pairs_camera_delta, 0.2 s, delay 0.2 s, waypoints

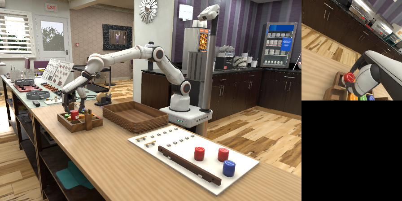R -423 56 1134, -3 97 26, -90 9 -42, 21, tips 21 37 176, 22 95 178, 9 64 88, -14 60 80, -31 59 73. Base. Camera 1248, 3 -97 -25

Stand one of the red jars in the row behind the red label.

position x=+1 y=+4 z=+1 grip=-16 thumb thumb_x=+1 thumb_y=+13 thumb_z=-3 index index_x=+2 index_y=-13 index_z=-3 middle middle_x=+0 middle_y=+0 middle_z=+0 ring ring_x=+0 ring_y=+0 ring_z=+0 little little_x=+1 little_y=+0 little_z=+1 | base forward=+0 left=+0 turn_left=+0.0
